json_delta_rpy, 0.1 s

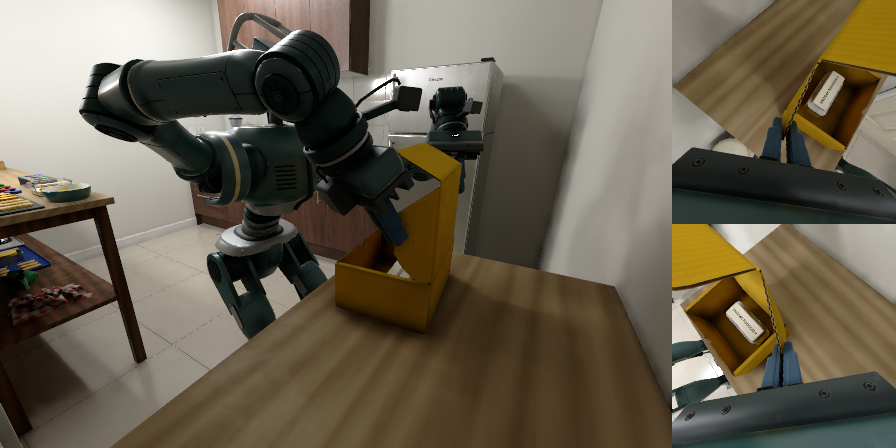R 578 -281 177, 23 53 -82, 92 -38 1, 2. L 547 34 178, 33 -47 -82, -83 -56 -2, 8. Base. Camera 745 -599 313, -60 73 -33, 77 64 0

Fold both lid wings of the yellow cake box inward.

{"right": {"position": {"x": -1.2, "y": 1.3, "z": -0.2}, "grip": 0.00}, "left": {"position": {"x": -1.3, "y": -1.1, "z": -0.3}, "grip": 0.00}}
